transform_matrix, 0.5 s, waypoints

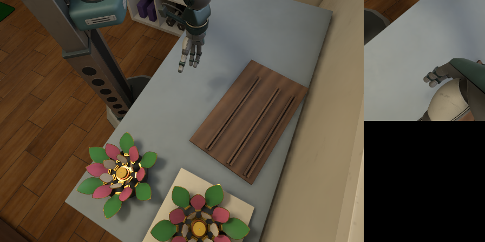R 334 -357 203, -37 -47 -80, 50 62 -60, 95, tips 15 -8 124, 21 102 125, 4 102 125. Base. Camera 256 -769 710, 4 39 -92, 98 -19 -4
matrix: -0.779 0.503 -0.374 0.334 0.627 0.619 -0.472 -0.357 -0.006 -0.603 -0.798 0.203; gripper: 0.095; thumb: 0.015 -0.008 0.124; index: 0.021 0.102 0.125; middle: 0.004 0.102 0.125
base: 0.000 0.000 0.000

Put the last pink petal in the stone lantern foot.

done
